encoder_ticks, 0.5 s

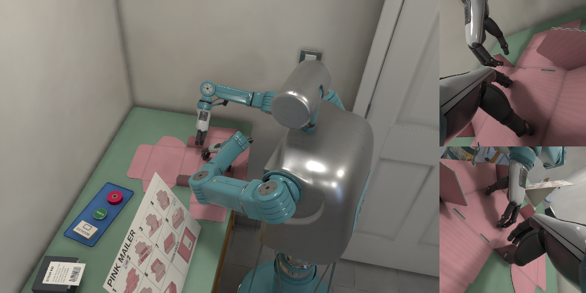R joints 60 26 -40 61 84 -90 -94, 552 -195 879, 16 5 -99, -34 94 0, 26, tips 15 27 124, 21 67 125, 4 67 126. L joints 68 -8 -95 82 23 -82 87, 441 -139 835, 3 -1 -100, -99 17 -3, 96, tips 16 12 122, 22 -105 124, 4 -107 125. Torso joints 309. Base. Camera -134 953 2085, 34 -65 -68, -88 -47 1
2732,2349,1598,2741,2998,1021,977,26,15,27,124,21,67,125,4,67,126,2820,1958,967,2977,2305,1118,3037,96,16,12,122,22,-105,124,4,-107,125,309,0,0,2048

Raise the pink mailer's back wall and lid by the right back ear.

2766,2314,1590,2661,2988,1026,941,26,15,26,124,21,67,125,4,68,126,2810,1959,962,2959,2315,1136,3029,89,16,7,123,22,-105,124,5,-89,128,308,0,0,2048
